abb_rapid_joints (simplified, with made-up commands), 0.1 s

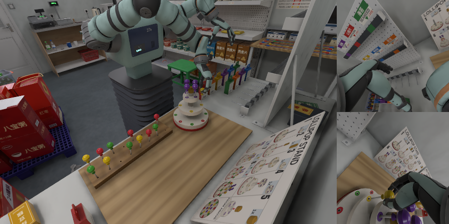R joints 124 11 -116 88 117 -87 143, 456 29 197, -9 -20 -98, 92 -40 0, 19, tips 13 22 105, 18 55 106, 3 54 105. L joints 111 74 -84 130 117 -115 147, 420 202 357, 0 0 -100, -87 -50 0, 81, tips 13 10 103, 18 -89 104, 3 -90 105. Torso joints 295. Base. Camera 838 -525 577, -60 52 -61, 69 72 -7
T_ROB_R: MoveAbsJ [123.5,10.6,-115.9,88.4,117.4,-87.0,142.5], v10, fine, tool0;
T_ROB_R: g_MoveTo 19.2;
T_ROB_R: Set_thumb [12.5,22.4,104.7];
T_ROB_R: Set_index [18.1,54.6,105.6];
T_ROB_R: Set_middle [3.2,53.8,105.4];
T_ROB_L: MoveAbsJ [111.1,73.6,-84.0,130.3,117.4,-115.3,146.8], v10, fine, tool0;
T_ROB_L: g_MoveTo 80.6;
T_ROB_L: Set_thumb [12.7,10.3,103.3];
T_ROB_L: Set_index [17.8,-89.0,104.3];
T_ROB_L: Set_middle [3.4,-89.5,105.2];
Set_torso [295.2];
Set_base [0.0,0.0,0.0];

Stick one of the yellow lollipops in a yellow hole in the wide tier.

T_ROB_R: MoveAbsJ [122.7,9.9,-116.3,88.0,116.6,-86.5,142.9], v50, fine, tool0;
T_ROB_R: g_MoveTo 4.2;
T_ROB_R: Set_thumb [13.5,34.4,101.7];
T_ROB_R: Set_index [17.6,47.1,103.6];
T_ROB_R: Set_middle [3.5,49.7,104.2];
